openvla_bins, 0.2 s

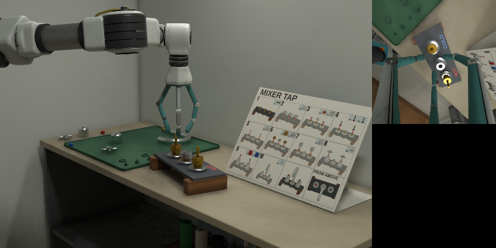R -25 20 1734, -1 97 24, 88 12 -46, 54, tips 0 -34 199, 29 16 200, -28 17 200. Base. Camera 571, 1 -97 -24

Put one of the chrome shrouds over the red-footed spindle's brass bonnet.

108 123 156 129 100 122 79 128 128 128 128 128 128 128 128 128 128 128 128
